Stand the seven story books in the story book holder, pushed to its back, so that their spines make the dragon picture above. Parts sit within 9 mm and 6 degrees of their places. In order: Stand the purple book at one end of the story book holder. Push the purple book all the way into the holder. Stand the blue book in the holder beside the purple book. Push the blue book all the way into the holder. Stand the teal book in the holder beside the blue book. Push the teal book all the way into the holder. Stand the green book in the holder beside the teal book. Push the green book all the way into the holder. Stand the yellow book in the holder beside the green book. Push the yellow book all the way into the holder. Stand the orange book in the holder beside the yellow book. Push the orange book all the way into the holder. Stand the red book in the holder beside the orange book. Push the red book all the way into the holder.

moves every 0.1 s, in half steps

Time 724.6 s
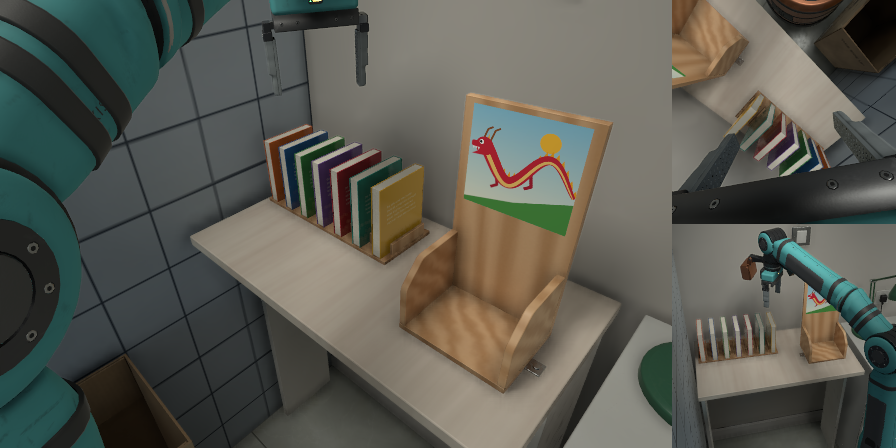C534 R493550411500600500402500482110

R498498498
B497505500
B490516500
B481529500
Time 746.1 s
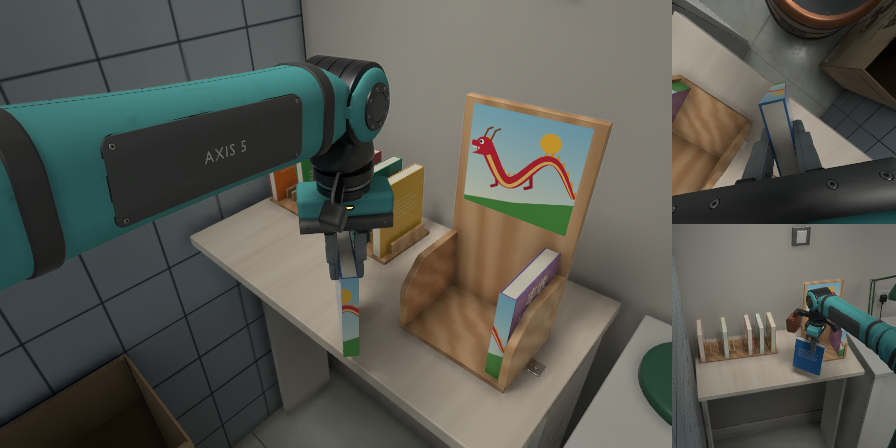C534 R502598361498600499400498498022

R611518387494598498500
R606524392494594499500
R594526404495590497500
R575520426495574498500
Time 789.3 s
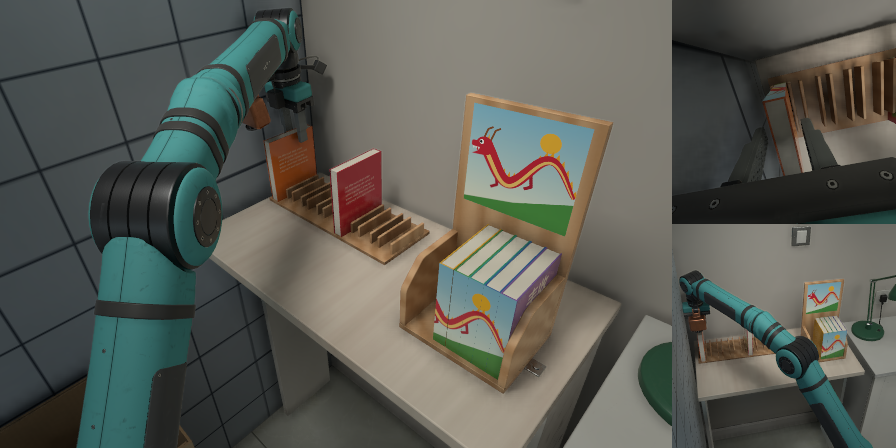C534 R472604494505600505569500428040

R499526496500500500460
R500510497
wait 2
R499498499
R497492497
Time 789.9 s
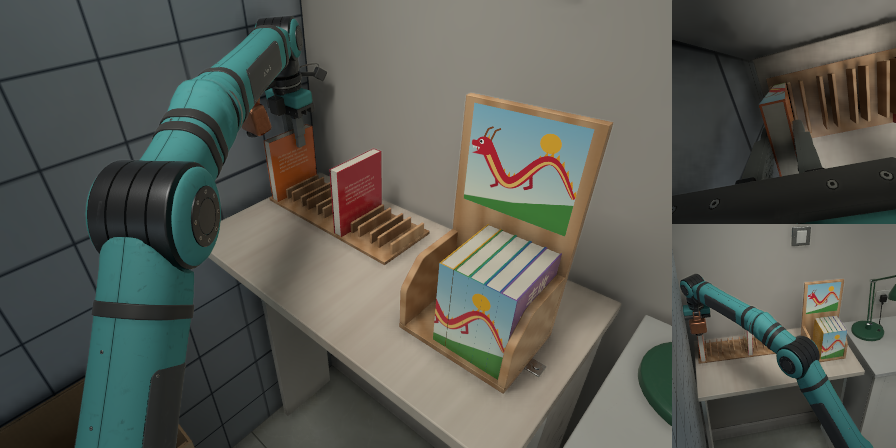C534 R472606493505600505569500428022

R494482494
R480462481
R463444461
R438444435501502499500
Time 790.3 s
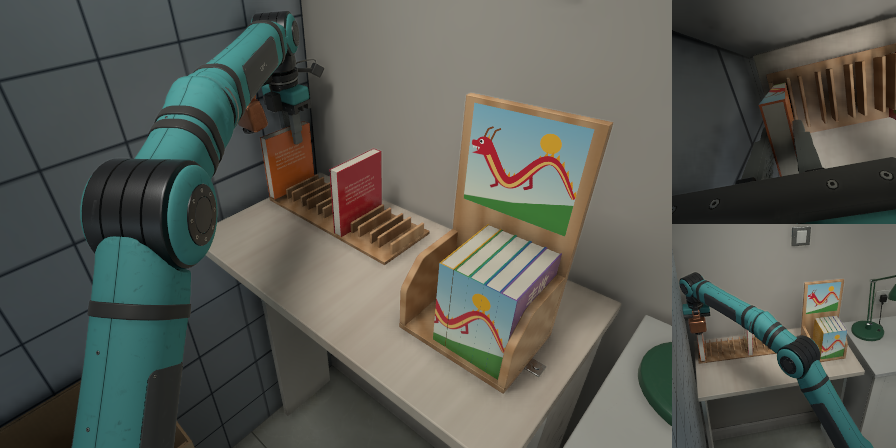C534 R469603491505600505569500428022

R423454409501508501500
R422472381500526503500
R435484359500546506500
R461492341500566506500
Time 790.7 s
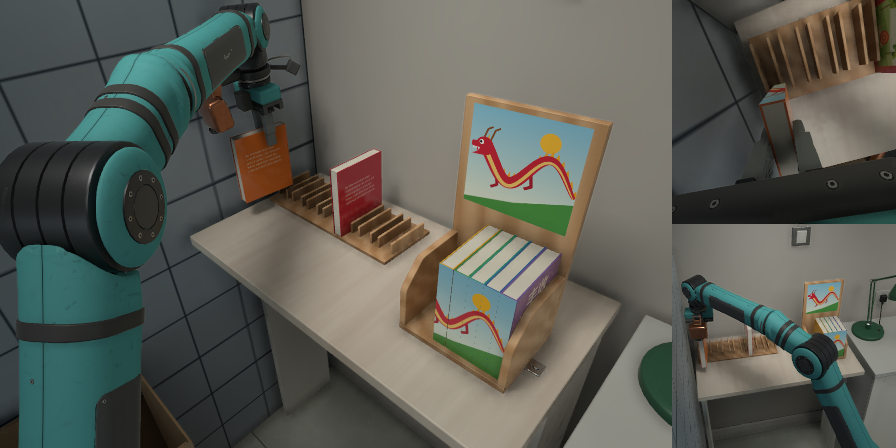C534 R457597474505600505560501420022

R480494330501580506500
R494494326500586507500
R502494324499586506500
R504496324498586506500
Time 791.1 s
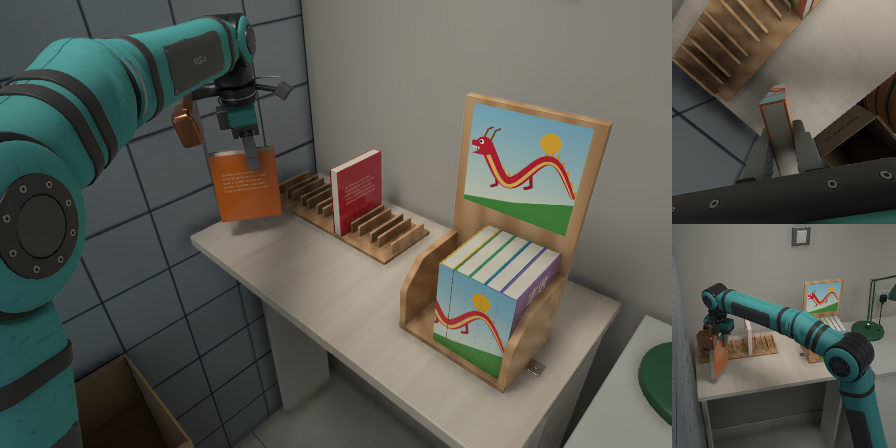C534 R455597449504600504522503403022

R504496322499586506500
R506494324498586506500
R512494326499588506500
R528494332497592505500
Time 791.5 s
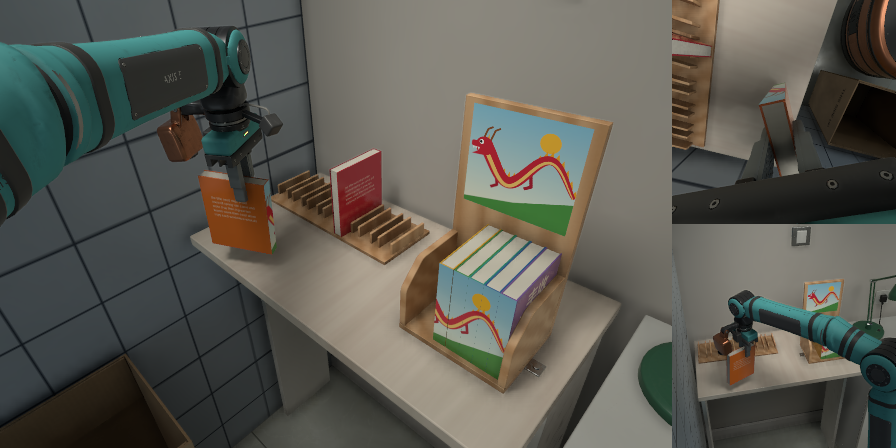C534 R456597416501600502466502406022

R548496340497598503500
R572496355497604504500
R592496368497606502500
R606496380496606501500
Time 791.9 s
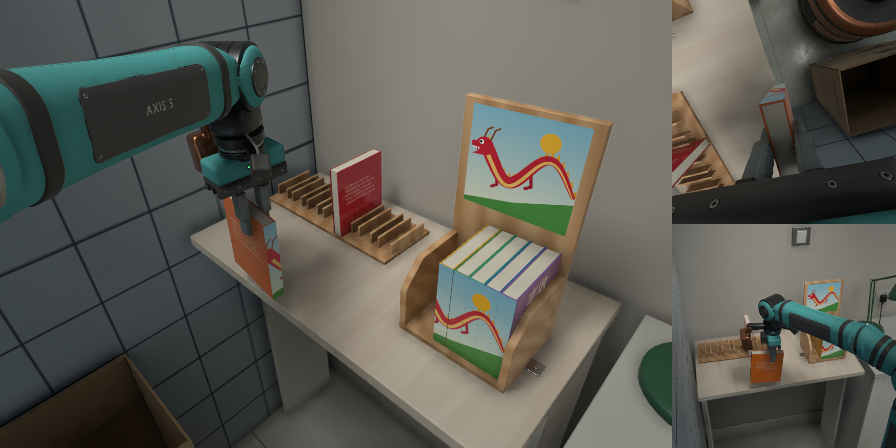C534 R465597393500600500424500435022

R611496383494606501500
R615502388495606502500
R619508391494606500500
R623516395494606499500
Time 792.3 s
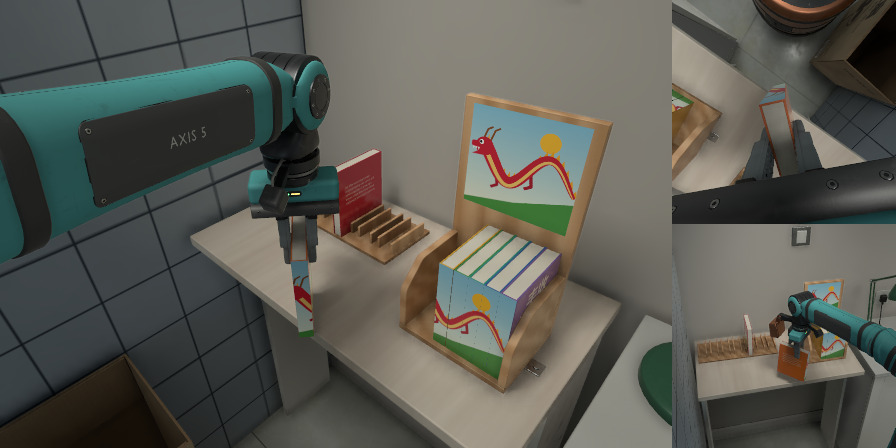C534 R486598371497600498400497500022

R623522401492606498500
R614526414493600497500
R597524430493590498500
R568516452495566498500
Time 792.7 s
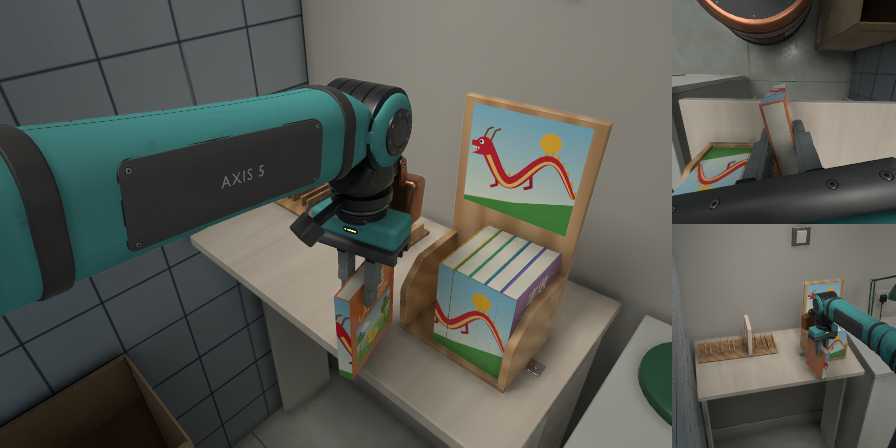C534 R505603356495600496418498557022

R541508472496542498500
R518500487
R507498496
hold
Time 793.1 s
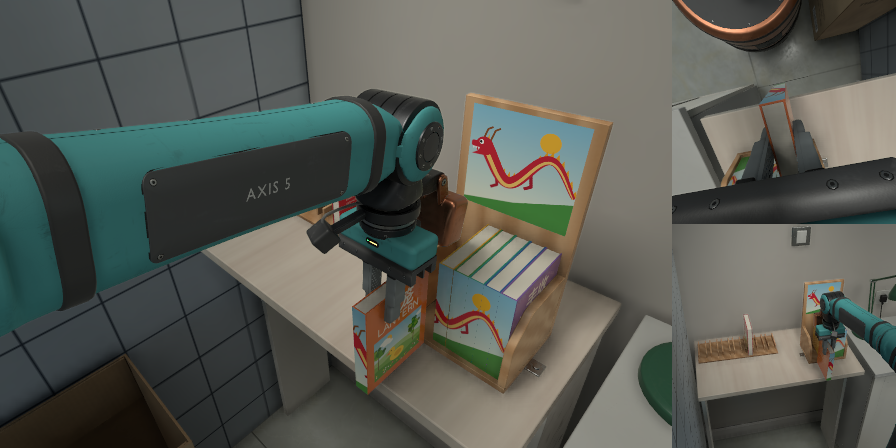C534 R510604352495600495430500571022

hold
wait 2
R501496501
R507496507
R521496521
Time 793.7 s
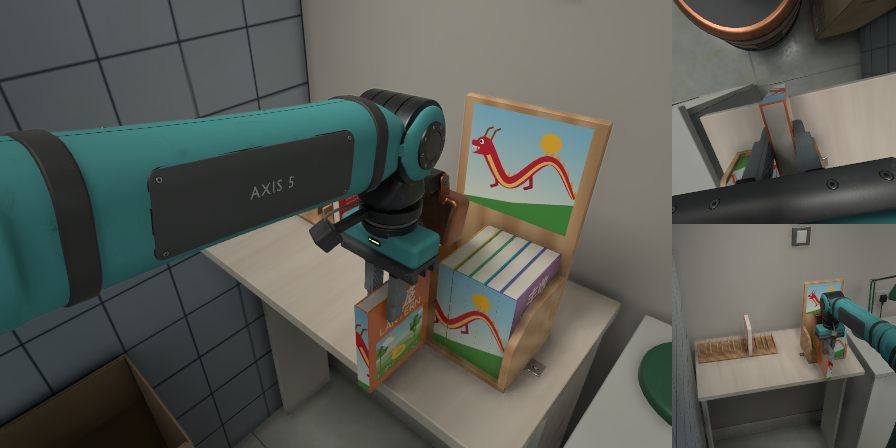C534 R511604353495600495430500571022

R537496534
R550498544500500497500
R558502546499500496500
R557502548
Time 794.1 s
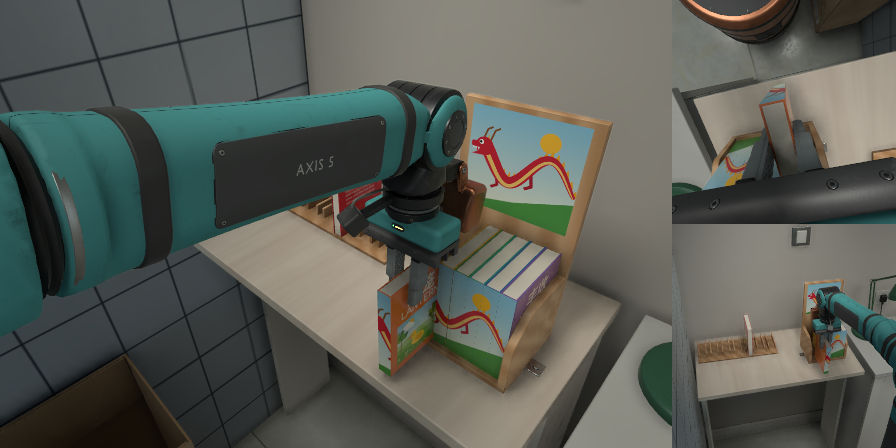C534 R518605360496600494430501571022

R551502545
R537500534
R523498520
R510496507
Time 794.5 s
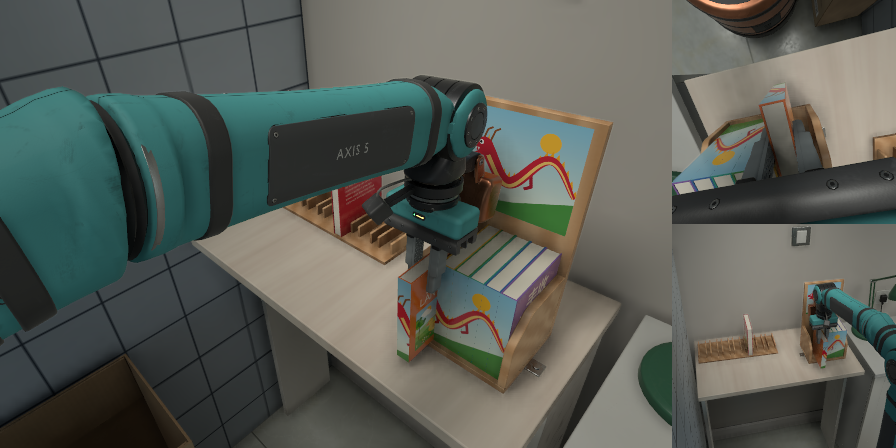C534 R526606367496600494429501571022

R504498501499500499512
hold
hold
hold
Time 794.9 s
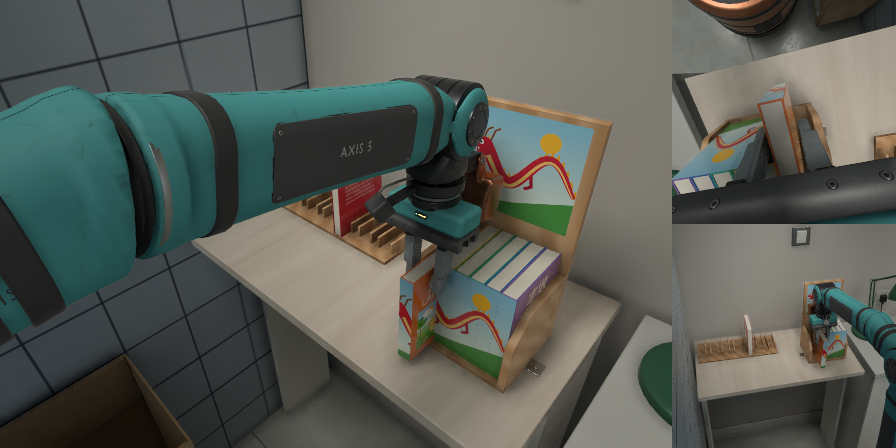C534 R526606367496600494429502571034

R496496496501500499500
R489496489506500494500
R477498477511500489500
R460500460524500476500
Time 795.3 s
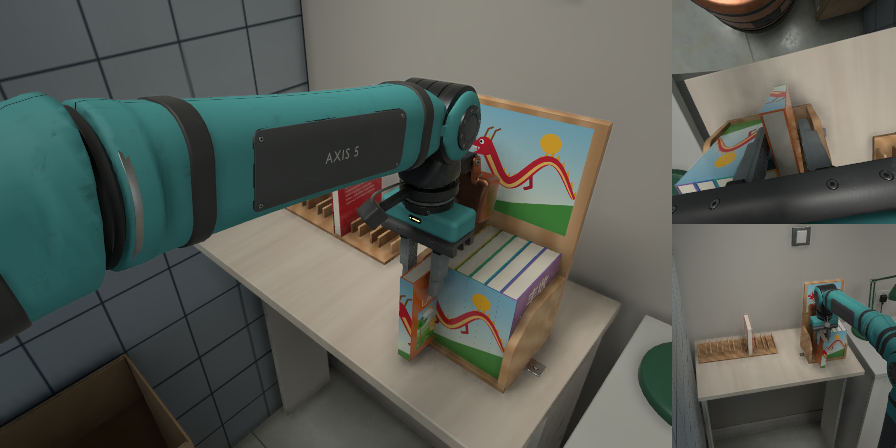C534 R524606365500600497430502571034

R445504445537500466500
R440512441548500455500
R450528451559500443500
R467544468566500436500
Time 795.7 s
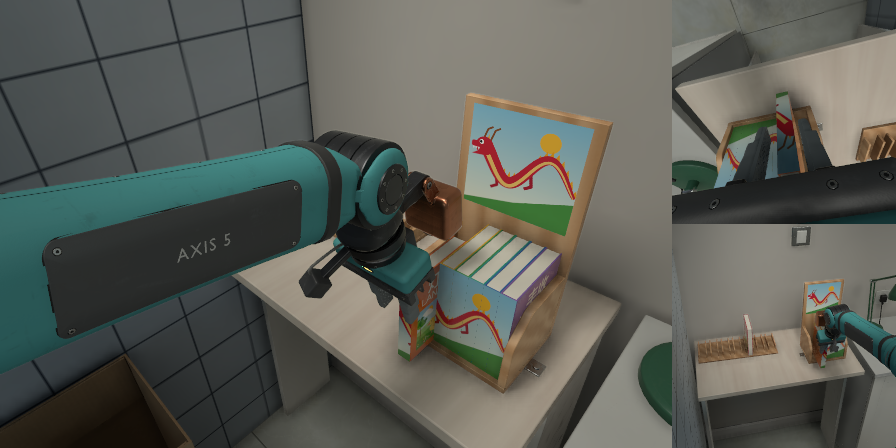C534 R516609357527593525430501571034

R484552482569500433500
R494550492564500437466
R497538497549498453500
R499524501532498470500
